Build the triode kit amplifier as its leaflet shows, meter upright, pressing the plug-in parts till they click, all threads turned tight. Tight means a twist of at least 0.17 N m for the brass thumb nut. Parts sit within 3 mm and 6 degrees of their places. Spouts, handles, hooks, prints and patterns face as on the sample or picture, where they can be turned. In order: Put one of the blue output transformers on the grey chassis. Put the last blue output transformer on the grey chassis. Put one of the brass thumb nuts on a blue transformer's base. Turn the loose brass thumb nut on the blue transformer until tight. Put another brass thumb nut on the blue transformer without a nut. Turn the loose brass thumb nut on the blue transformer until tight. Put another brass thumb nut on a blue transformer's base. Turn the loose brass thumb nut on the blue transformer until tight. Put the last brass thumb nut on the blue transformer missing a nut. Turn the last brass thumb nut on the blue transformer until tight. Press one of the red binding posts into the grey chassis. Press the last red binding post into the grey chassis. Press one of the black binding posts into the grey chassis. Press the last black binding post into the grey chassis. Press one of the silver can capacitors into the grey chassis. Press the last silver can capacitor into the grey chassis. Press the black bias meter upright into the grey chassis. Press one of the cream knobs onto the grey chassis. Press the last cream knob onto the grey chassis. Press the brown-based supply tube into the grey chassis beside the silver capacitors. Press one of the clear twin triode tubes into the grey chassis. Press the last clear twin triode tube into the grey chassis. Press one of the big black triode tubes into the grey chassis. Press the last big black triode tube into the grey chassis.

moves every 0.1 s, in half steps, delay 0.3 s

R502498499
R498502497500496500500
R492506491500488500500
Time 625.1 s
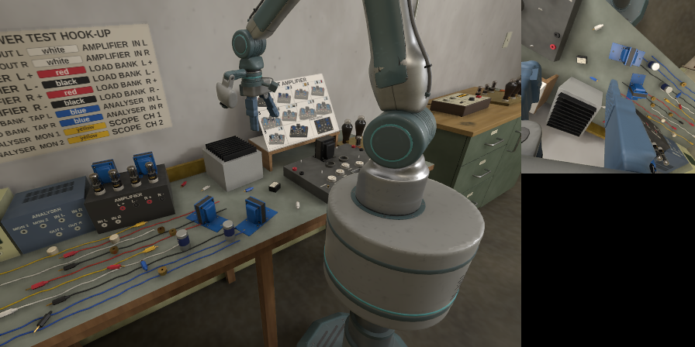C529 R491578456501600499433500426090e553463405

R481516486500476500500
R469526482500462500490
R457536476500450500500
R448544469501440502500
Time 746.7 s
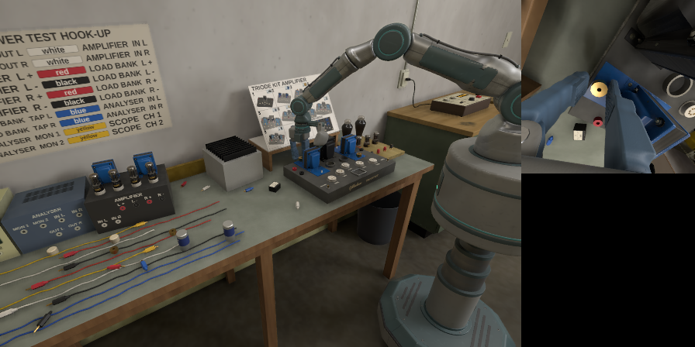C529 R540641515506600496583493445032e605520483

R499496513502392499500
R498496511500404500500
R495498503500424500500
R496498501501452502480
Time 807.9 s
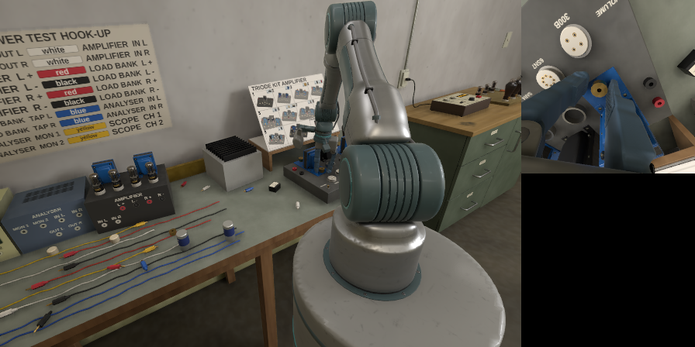C529 R550641491493600502402493519032e551507423

R507498488500414500500
R507498493500436500480
R507498496500466500500
R502496499500488500500
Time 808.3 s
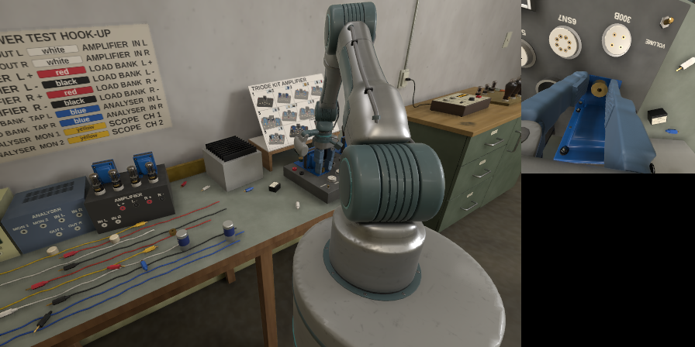C529 R551641488494600496417493445032e551508424

hold
hold
R501496497
hold
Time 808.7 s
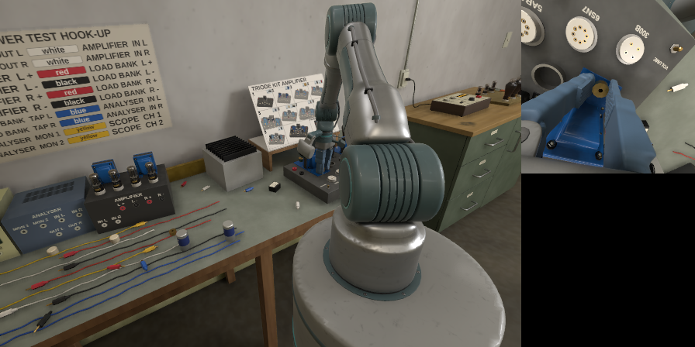C529 R552641488495600495431493428022e552508424

hold
R499496498500524500500
R497496502500552500500
R496496505500578500500
R497496507500596500500
R498496508501604502500
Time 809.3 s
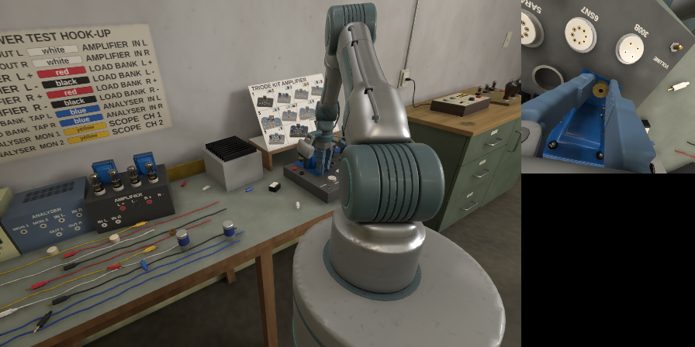C529 R552641488495600496426493433022e552508424

R501496509501608502500
R503496508501608502500
R506496508501608502500
R507496507501606502500
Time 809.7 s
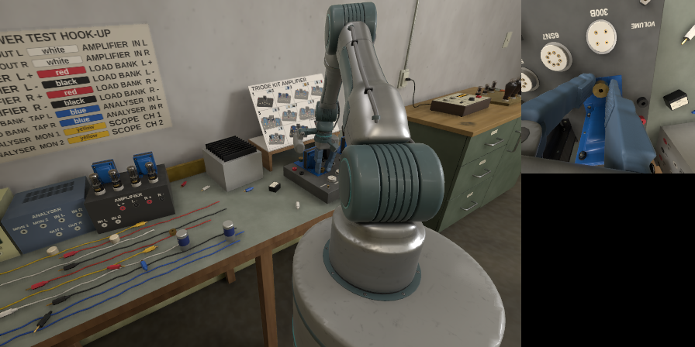C529 R551641490493600499400493493022e552508424

R509496506501606502500
R509496503503608501500
R513496501503608501500
R512496499504608502500
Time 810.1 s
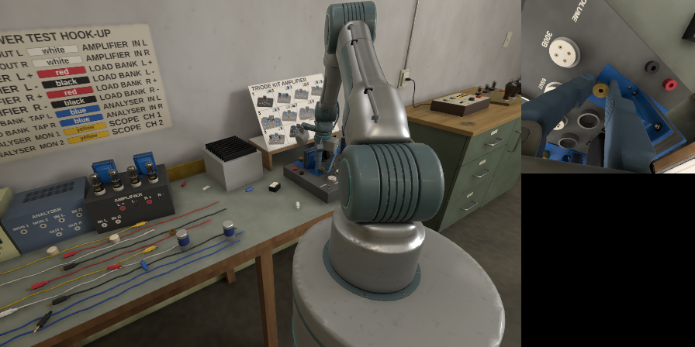C529 R552641492495600504425494566022e551507423

R512496497504608502500
R513496494503608501500
R512496492503606501500
R511496491502606499500
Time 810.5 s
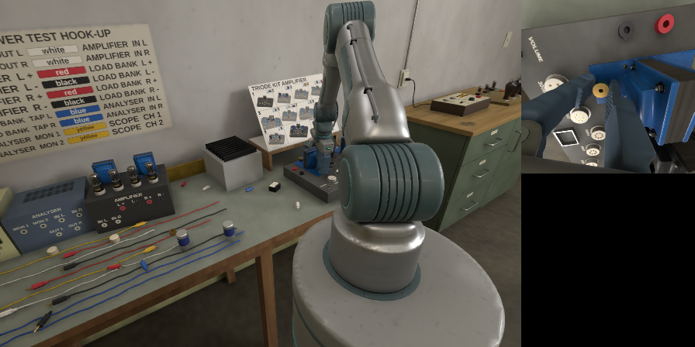C529 R554641493500600506496494600022e551507423

R509496489502604499500
R507496488502586499500
R505496489502564499510
R502496492502536499500
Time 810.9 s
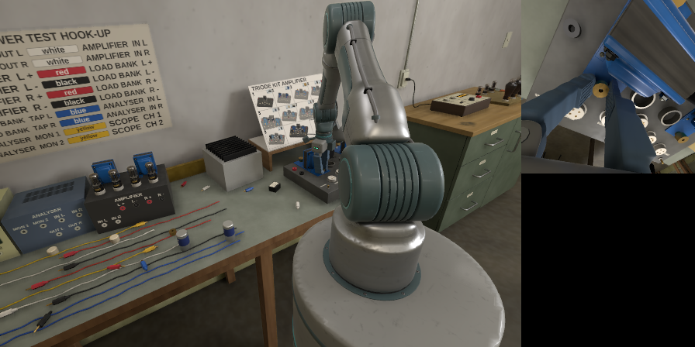C529 R556641492504600504569494572022e551507424

R501496494
hold
R499498498500494500500
R501498502500476500500
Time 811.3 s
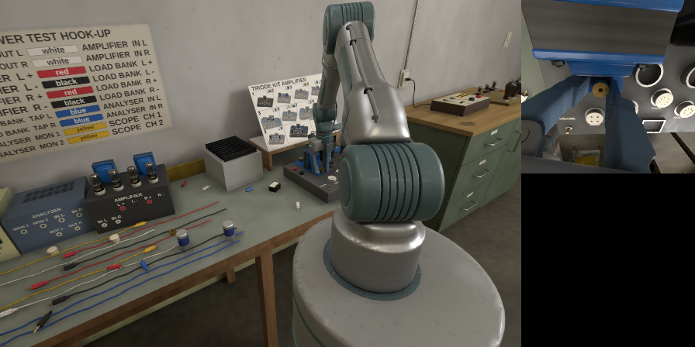C529 R557641491506600502595493531032e550507424

R502498506500452500500
R498496508500424500500
R494496506500404500500
R491496504502394499500
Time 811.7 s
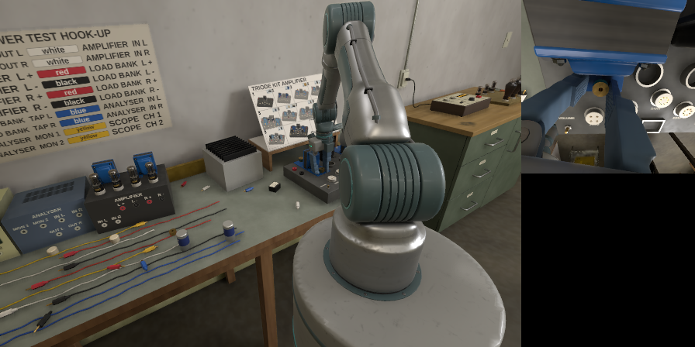C529 R557641491506600502592493538032e550507424

R488496503502392499500
R487496502500392500500
R487498499500392500500
R488498496500392500500
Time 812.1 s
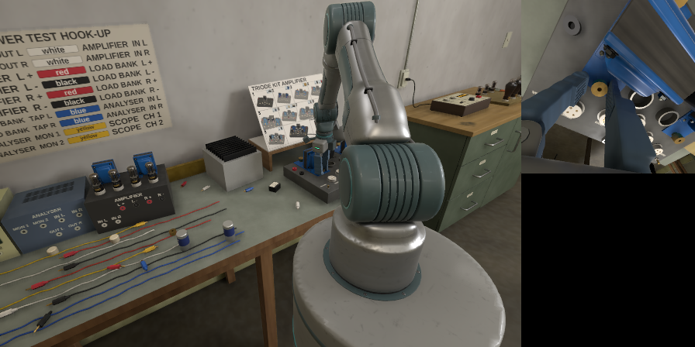C529 R556641493504600506550493586032e551507423

R487496494500392500500
R487496492500392500500
R489498488500394500500
R493498486500394500500
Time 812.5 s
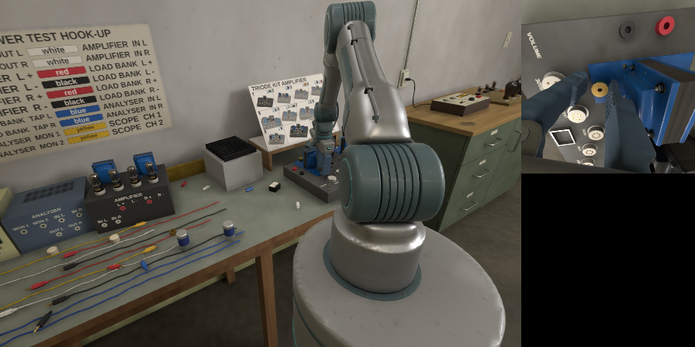C529 R553641493498600506472493596032e551507423

R494496484500392500500
R496496483500392500500
R499496484500392500500
R502498484500392500500
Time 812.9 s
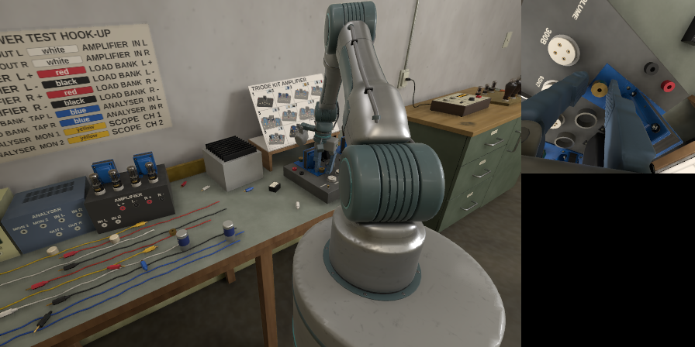C529 R551641491494600503408493538032e551507424

R504498485500396500500
R508498490499414498500
R508498494499436498480
R505498497500466500500
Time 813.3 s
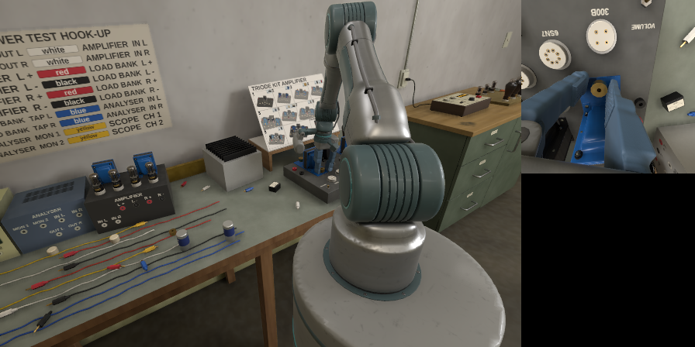C529 R551641489493600498405493469032e552508424

R505498497500488500500
hold
R503498498500506500500
R502498499500526500500
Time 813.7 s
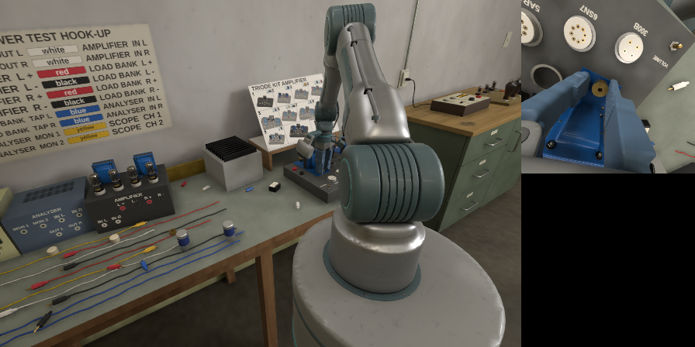C529 R552641488495600495431493428024e552508424

R498498501500550500500
R498498504500578500500
R499498506500598500500
R500496507500608500500
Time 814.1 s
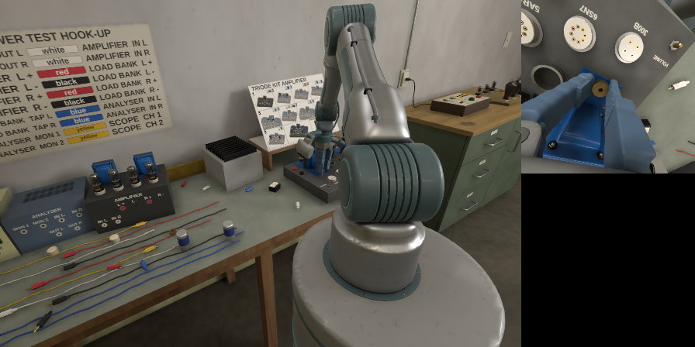C529 R552641488494600495427493433024e552508424

R503496508501610502500
R504496507503610501500
R506496506503610501500
R508496504501612502500
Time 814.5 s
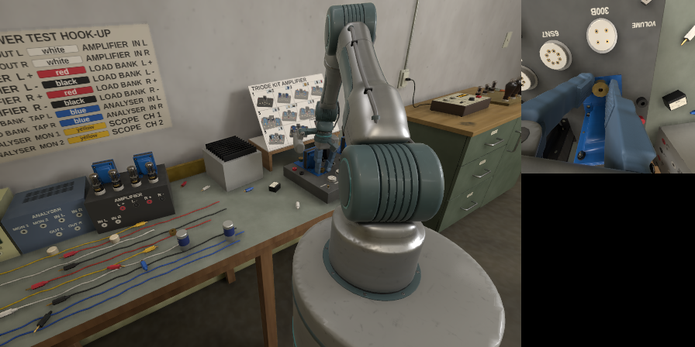C529 R551641490493600499401493491024e552508424

R509496503501612502500
R510496501501610502500
R512496499501610502500
R512496497503610501500
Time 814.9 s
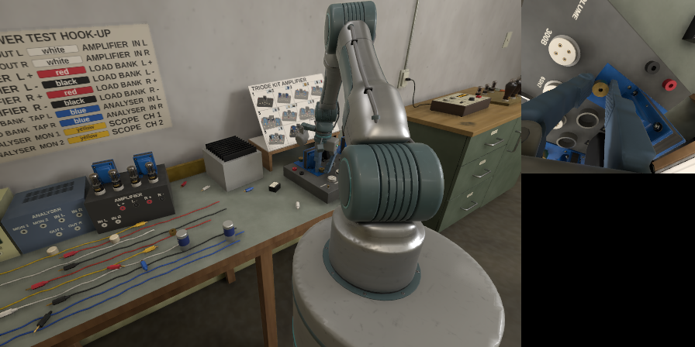C529 R552641492495600504425494566024e552507423

R511496495503610501500
R512496492503610501500
R511496491503610501500
R509496489503610501500
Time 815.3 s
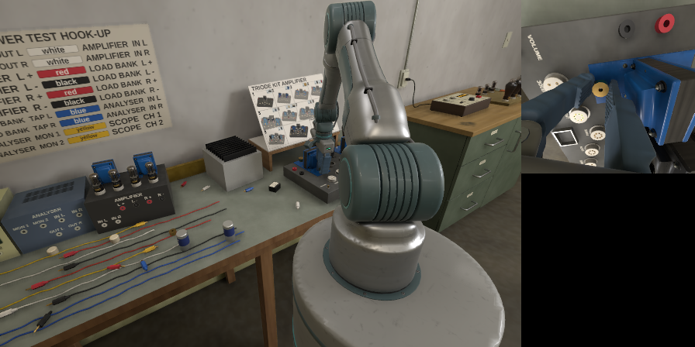C529 R554641493500600506495494600024e551507423

R507496488502606499500
R504496488502590499500
R503496491502568499500
R500496493500538500500
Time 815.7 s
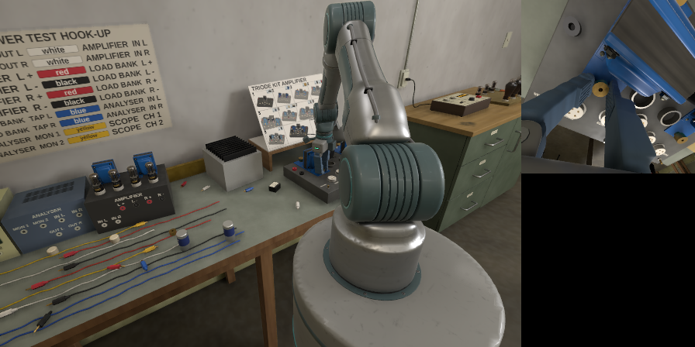C529 R556641492504600505568494573024e551507423

hold
hold
R499496496500502500510
R499496496500502500508
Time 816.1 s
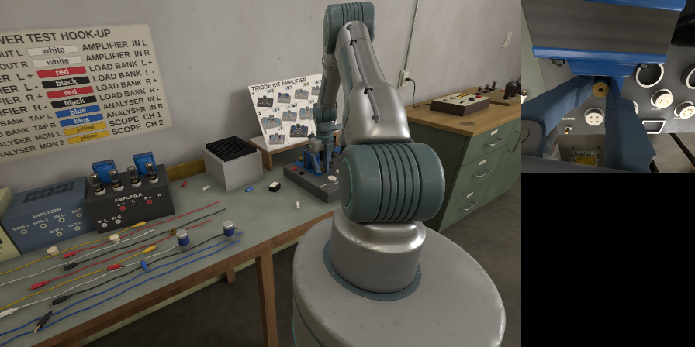C529 R557641491506600502594494532024e550507424

hold
hold
R499496498502496499500
R500496500502478499500
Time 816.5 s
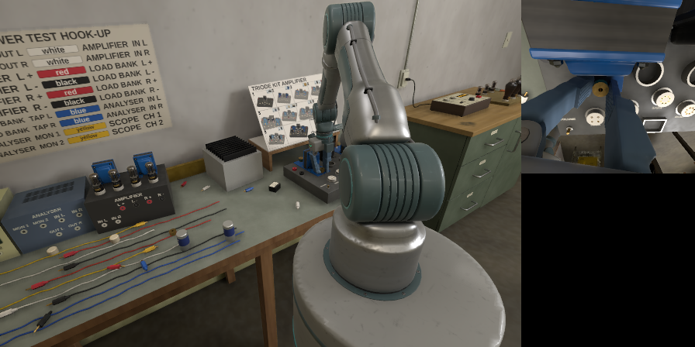C529 R557641491506600502595494531030e550507424

R501496504500454500500
R497496507500426500500
R496498508500408500500
R492496506500398500500
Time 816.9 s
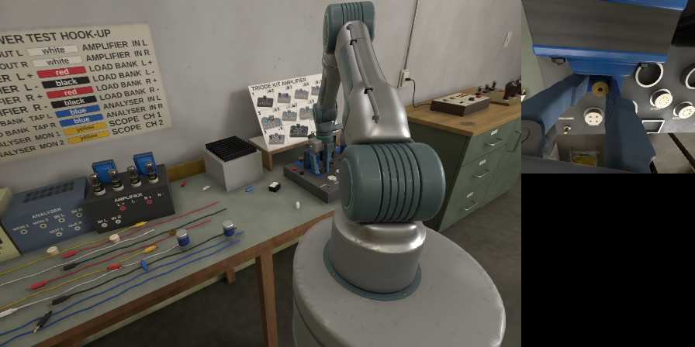C529 R557641491507600503592493538032e550507424

R489496505502396499500
R487496502502396499500
R487498499500396500500
R488498496500396500500
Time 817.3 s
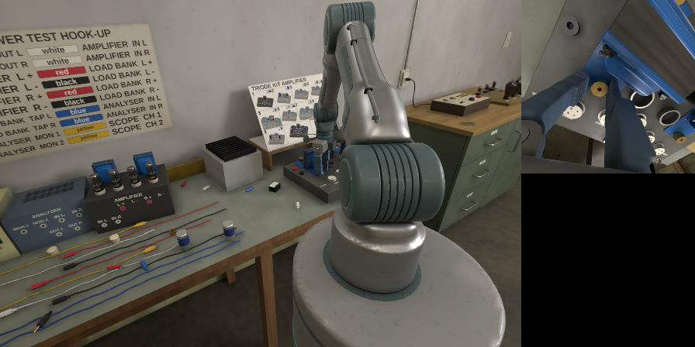C529 R556641493504600505552494585032e551507424

R487498494500396500500
R487496492500396500500
R491496489500396500500
R492496488500396500500
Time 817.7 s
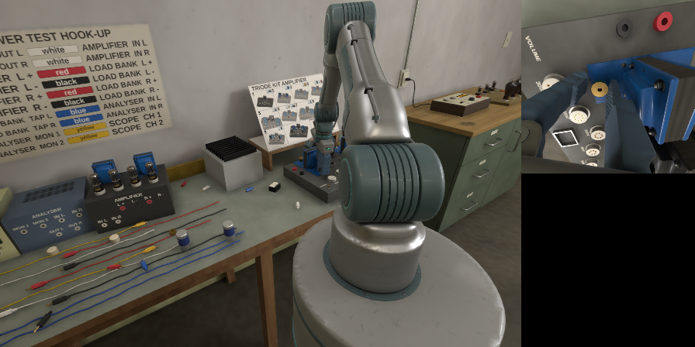C529 R553641493499600507477493597032e551507424

R494498487500398500500
R498498487500416500500
R502498489500438500480
R503496493500466500500
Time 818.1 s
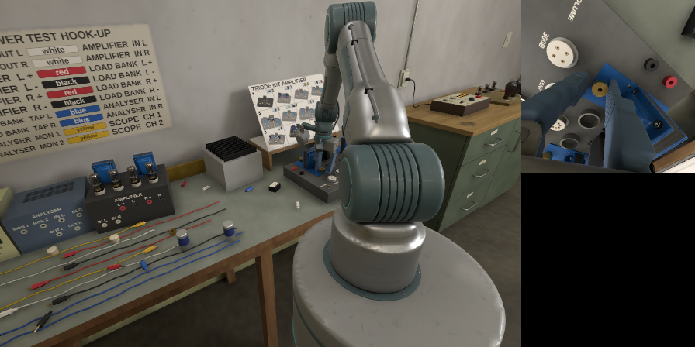C529 R551641492494600504416493554032e551507424

hold
hold
hold
hold
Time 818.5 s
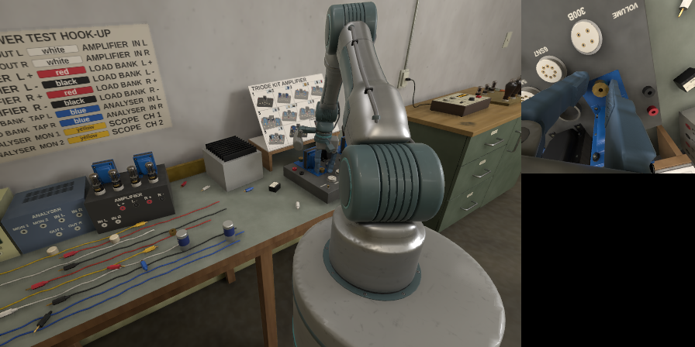C529 R551641490493600501401493509032e552508424

R502496496500504500500
R502496499500522500500
R503496501500544500500
R504496502500568500500
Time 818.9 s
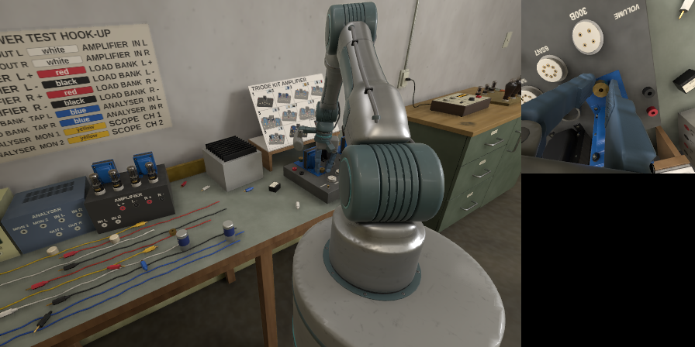C529 R551641490493600501401493508022e552508424

R505496504500586500500
R508496504500596500500
R508496502501594502500
R507496500501580502500
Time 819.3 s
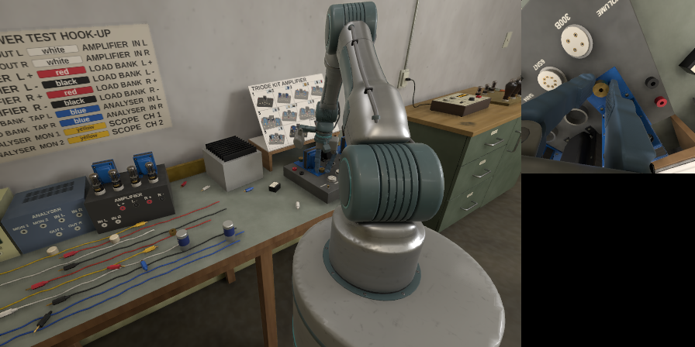C529 R551641491494600503411493545022e552507424

R507496500501562502500
R506496498503550501500
R506496498503544501500
R505496497501542502500
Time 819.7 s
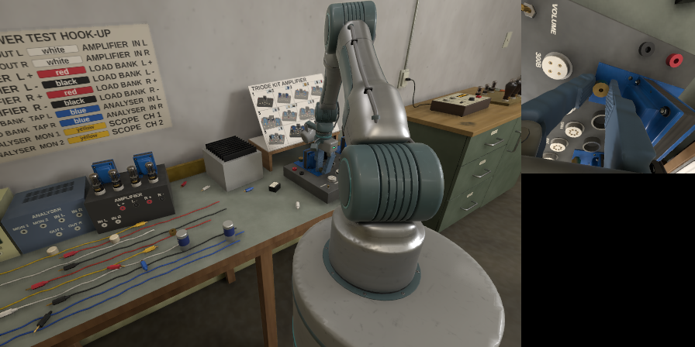C529 R553641493497600505449494586022e551507423

R505496497501542502500
R505496497501542502500
R505496497503540501500
R502496496502528499500
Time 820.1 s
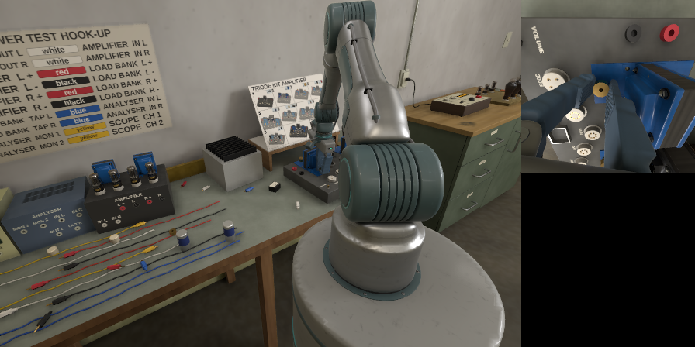C529 R553641493499600506477494597022e551507423

hold
R499498496
hold
R499498496501504502510
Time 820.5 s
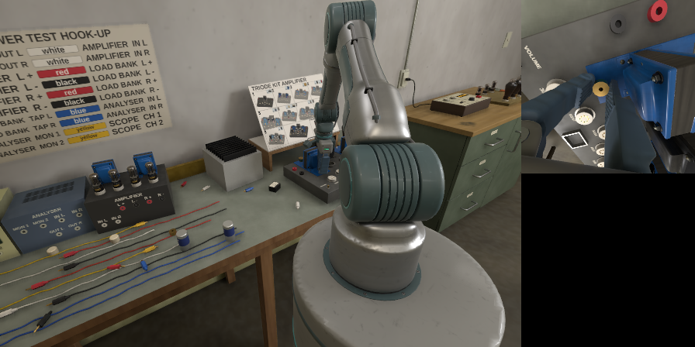C529 R554641493501600507500493600023e551507423

hold
hold
hold
R499496496
R499484496
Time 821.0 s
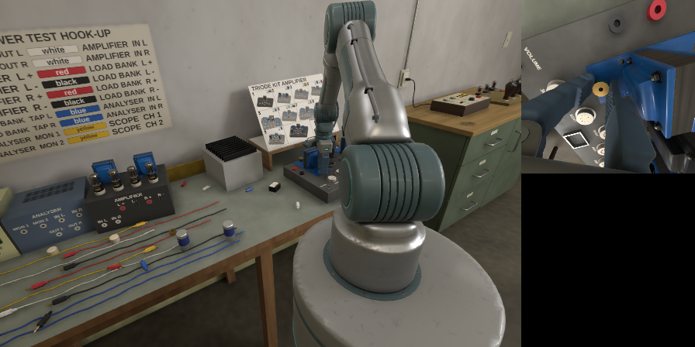C529 R554641493501600507501493600029e551507423

R499466498500502500500
R499438498
R498422497500498500500
R490414492500488500500
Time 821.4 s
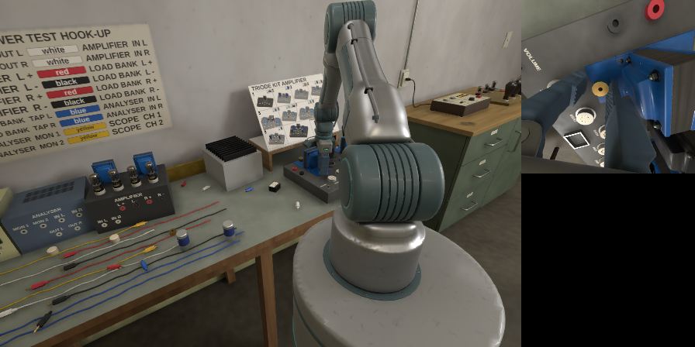C529 R554639493500600507503493600033e551505422

R478418486500476500500
R458440477500454500500
R441466469497436499500
R433490465497428499500
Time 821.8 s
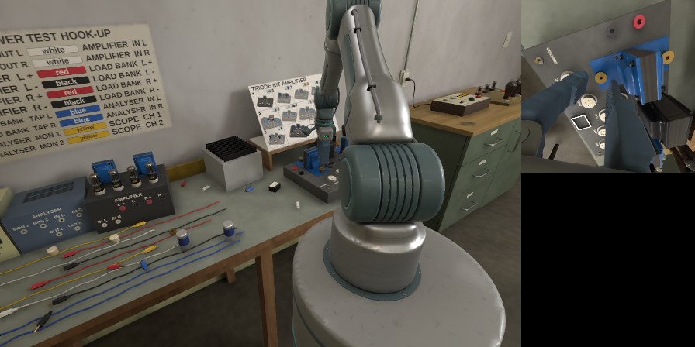C529 R553626493500600507499493600033e550498417

R431502462499424498500
R431506462500424500500
R430508463498424501500
R431508462497424499500
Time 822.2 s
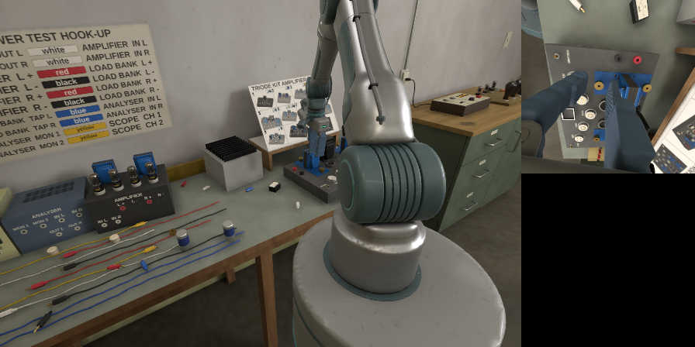C529 R542618487498600506458494591033e545491411

R431508462499424498507
R431508462500424500500
R431508462500422500500
R431506462500422500500
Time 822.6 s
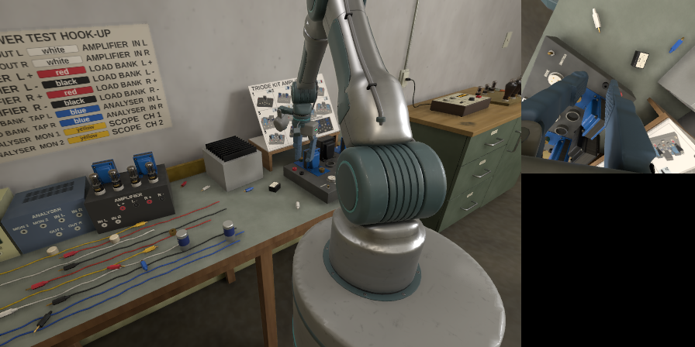C529 R527620479496600503416495554033e538489409

R431506462500424500500
R433508461499424498500
R431508462499424498500
R431508462500424500500
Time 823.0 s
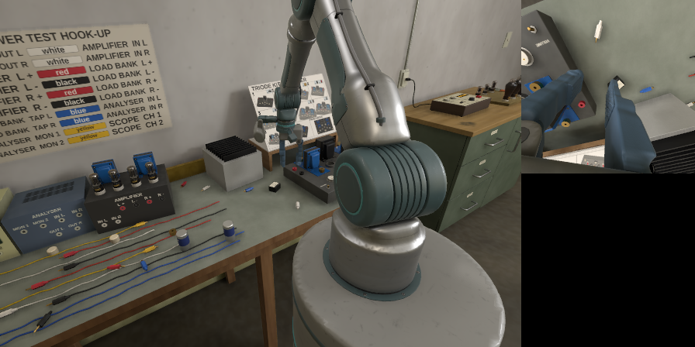C529 R513622472496600501400496498040e530488407

R432508463500424500500
R434508462500424500500
R431506462500424500500
R431506462500424500500
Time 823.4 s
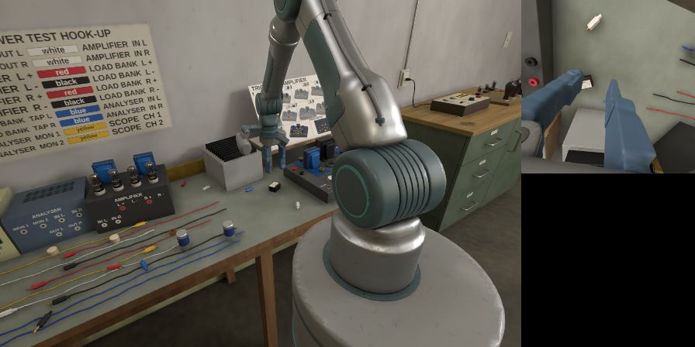C529 R498624464497600498417497445040e522489405

R432508463500424500500
R434508462500424500500
R434508462500424500500
R431506462501424502500
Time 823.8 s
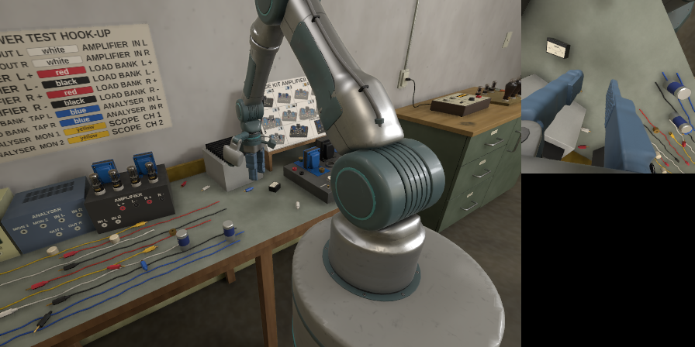C529 R483626456499600497460497408040e513490402

R431508462501424502500
R432508463503424501500
R432508463503424501500
R432508463500424500500
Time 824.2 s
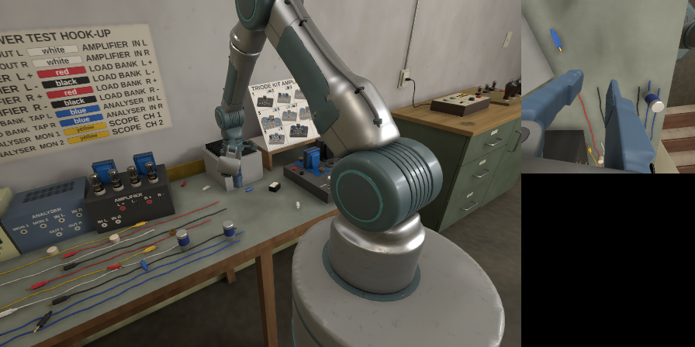C529 R469629448500600497517497401040e504492399

R432506463500424500500
R432506463501424502500
R432508463501424502500
R432510463501424502500
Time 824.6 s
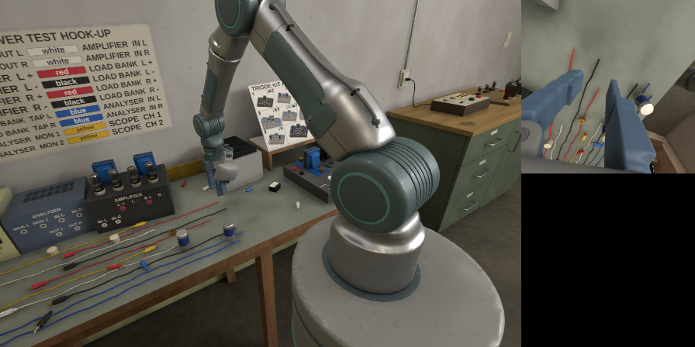C529 R452631440502600499573498431040e493495394

R432512463499424503500
R433514465499424503500
R435518467501426502500
R436524466500430500500
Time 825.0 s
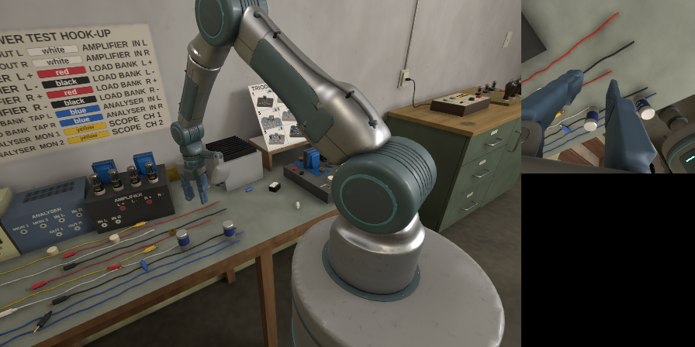C529 R439633433502600500597498475040e486498391

R443530468498436501500
R460538476499452503500
R476542485501470502500
R488538493501486502500
